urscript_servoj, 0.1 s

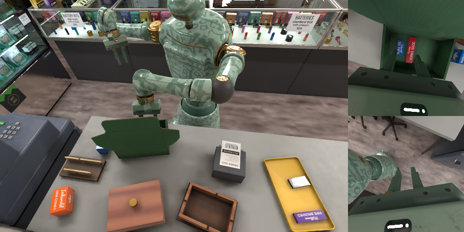R joints 99 66 -47 129 -111 125 -40, 399 -235 1050, 14 31 -94, 91 -42 0, 26. L joints 119 24 -97 95 -136 117 71, 578 127 959, 28 24 -93, 64 -77 0, 46. Torso joints 207. Base. Camera 839 537 1601, -45 -44 -78, -64 76 -6
servoj([1.7316, 1.1448, -0.8223, 2.2547, -1.9310, 2.1772, -0.7012]) # right
rq_move(195) # right
servoj([2.0823, 0.4126, -1.6933, 1.6648, -2.3751, 2.0507, 1.2314]) # left
rq_move(147) # left
set_torso([0.207])
set_base([0.000, 0.000, 0.0000])

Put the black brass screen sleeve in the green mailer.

servoj([1.7325, 1.1446, -0.8224, 2.2553, -1.9316, 2.1779, -0.7007]) # right
servoj([2.1228, 0.5650, -1.6904, 1.8820, -2.3613, 2.0525, 1.1958]) # left
rq_move(143) # left
set_base([0.000, 0.000, -0.0001])
